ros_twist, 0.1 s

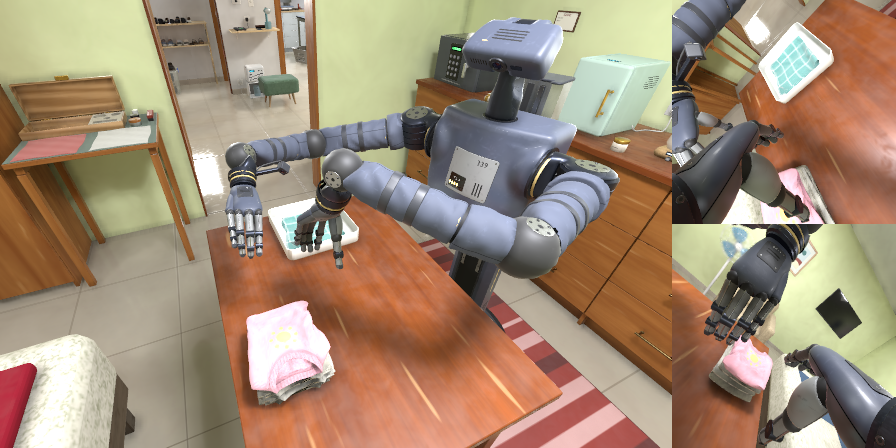R 656 -179 197, 26 34 -90, 29 86 41, 96, tips 15 -12 123, 21 105 124, 4 106 125, -13 106 121, -27 101 104. L 547 -52 198, 20 28 -94, 12 94 31, 96, tips 15 12 123, 21 -106 124, 4 -106 126, -12 -107 122, -28 -104 102. Base. Camera 858 382 679, -49 -63 -60, -79 62 0

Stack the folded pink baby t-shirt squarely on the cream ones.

right_twist: {linear: {x: -0.073, y: -0.069, z: 0.036}, angular: {x: -0.07, y: 0.07, z: -0.22}}
right_gripper: {position: 0.096}
right_thumb: {thumb_x: 0.000, thumb_y: 0.000, thumb_z: 0.000}
right_index: {index_x: 0.000, index_y: 0.000, index_z: 0.000}
right_middle: {middle_x: 0.000, middle_y: 0.000, middle_z: 0.000}
right_ring: {ring_x: 0.000, ring_y: 0.000, ring_z: 0.000}
right_little: {little_x: 0.000, little_y: 0.000, little_z: 0.000}
left_twist: {linear: {x: -0.069, y: 0.088, z: 0.038}, angular: {x: -0.26, y: 0.04, z: 0.16}}
left_gripper: {position: 0.096}
left_thumb: {thumb_x: 0.000, thumb_y: 0.000, thumb_z: 0.000}
left_index: {index_x: 0.000, index_y: 0.000, index_z: 0.000}
left_middle: {middle_x: 0.000, middle_y: 0.000, middle_z: 0.000}
left_ring: {ring_x: 0.000, ring_y: 0.000, ring_z: 0.000}
left_little: {little_x: 0.000, little_y: 0.000, little_z: 0.000}
cmd_vel: {linear: {x: 0.000, y: 0.000}, angular: {z: 0.00}}
